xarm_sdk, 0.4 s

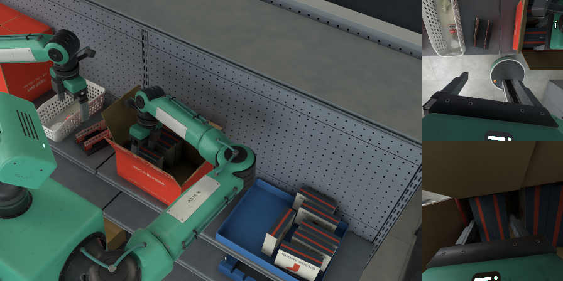R 540 55 102, -21 1 -98, 98 -2 -21, 73. L 445 234 275, 0 0 -100, -20 -98 0, 110. Base. Camera -235 -583 1182, 63 32 -71, 53 -84 9
right.set_servo_cartesian([540.1, 54.8, 102.3, -168.1, -0.4, 88.5])
right.set_gripper_position(562)
left.set_servo_cartesian([445.5, 234.2, 275.1, -179.8, -0.2, -11.6])
left.set_gripper_position(850)
base.move(0.0, 0.0, 0.0)

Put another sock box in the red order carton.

right.set_servo_cartesian([553.7, 43.0, 157.0, -168.1, -0.3, 86.7])
left.set_servo_cartesian([445.2, 234.2, 275.3, -179.7, -0.2, -11.6])
base.move(0.0, -0.1, 0.0)
